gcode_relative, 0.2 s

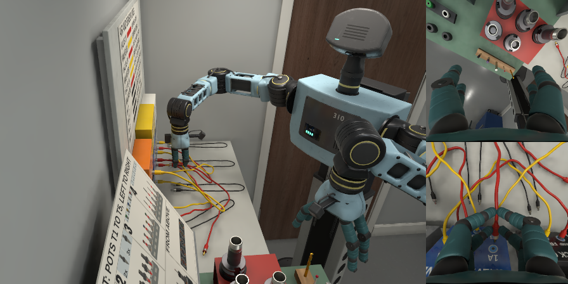R 432 -361 988, 0 0 -100, 43 90 0, 0, tips 19 -8 130, 19 7 130, -19 9 130, -19 -14 130. L 471 270 1175, 0 0 -100, 0 -100 0, 112, tips 19 66 131, 19 -66 131, -19 -66 131, -19 66 131. Base. Camera 952 484 1646, -54 -68 -49, -80 60 5

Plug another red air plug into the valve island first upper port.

T1 G91 G1 X14.1 Y-10.2 Z-8.2 A0.0 B-0.1 C-0.1 S0.0
